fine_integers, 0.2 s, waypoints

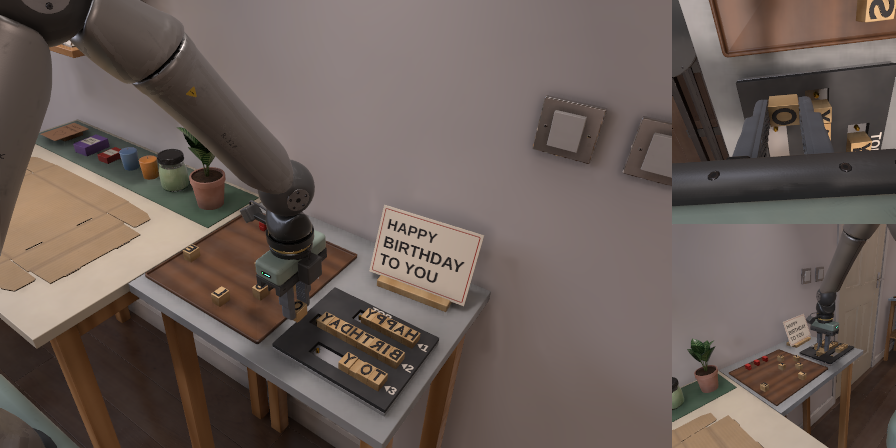R 487 -78 72, 5 0 -100, 100 -1 5, 25. Base. Camera 15 -483 645, 68 48 -56, 58 -81 2
48738,-7795,7180,22105,21786,608,2492,0,0,0

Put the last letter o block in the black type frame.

48005,-12934,6979,21946,21806,614,0,1,-19,0
